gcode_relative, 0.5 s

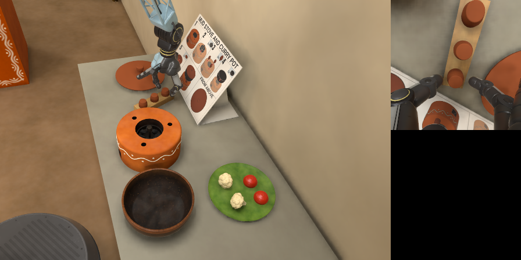R 802 -103 59, 0 3 -100, 0 100 3, 50, tips 0 -38 176, 30 123 158, 0 36 178, -30 123 158. Base. Camera -23 -756 923, 60 34 -73, 58 -81 9

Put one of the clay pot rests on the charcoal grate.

G91 G1 X0.0 Y-0.3 Z-5.0 A0.0 B0.0 C0.0 S31.0
M100 (thumb) 0.0 9.8 -1.0
M100 (index) 0.0 -2.1 1.1
M100 (middle) 0.0 -12.7 -2.0
M100 (ring) 0.0 -2.2 1.2
